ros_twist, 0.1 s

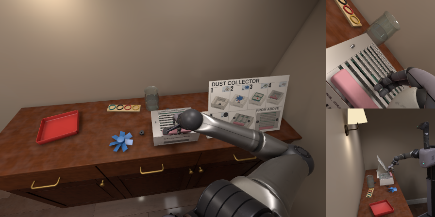R 391 -306 973, 0 0 -100, 90 -43 0, 40, tips 13 12 104, 20 65 105, 6 65 105, -9 34 55. Base. Head -33 46. Camera 117 -47 1485, 58 -38 -72, -55 -83 0

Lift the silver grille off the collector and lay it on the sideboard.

twist: {linear: {x: 0.002, y: 0.001, z: -0.041}, angular: {x: 0.00, y: 0.00, z: 0.00}}
gripper: {position: 0.040}
thumb: {thumb_x: 0.000, thumb_y: 0.000, thumb_z: 0.000}
index: {index_x: 0.000, index_y: 0.000, index_z: 0.000}
middle: {middle_x: 0.000, middle_y: 0.000, middle_z: 0.000}
ring: {ring_x: 0.000, ring_y: 0.000, ring_z: 0.000}
cmd_vel: {linear: {x: 0.000, y: 0.000}, angular: {z: 0.00}}
head: {pan: 0.00, tilt: 0.00}
